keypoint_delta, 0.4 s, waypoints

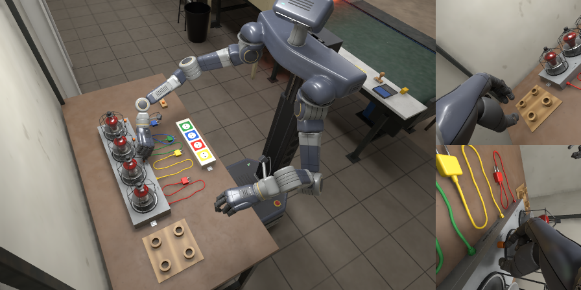R -297 1044 753, -42 82 -38, 65 -2 -76, 12, tips 14 27 124, 15 65 125, 6 43 74, -10 40 66, -21 39 60. L 77 839 403, -33 94 -7, 92 34 19, 25, tips 15 -27 125, 24 -66 125, 6 -67 125, -10 -40 66, -21 -39 59. Base. Camera 1117, 5 78 62, 100 -6 0

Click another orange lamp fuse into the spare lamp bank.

R511427498493502518494503507t500500500i500502500m500500499l500500500 L500499500504502502496499500t500500500i500500500m500500500r500500499l501500500 B500500500
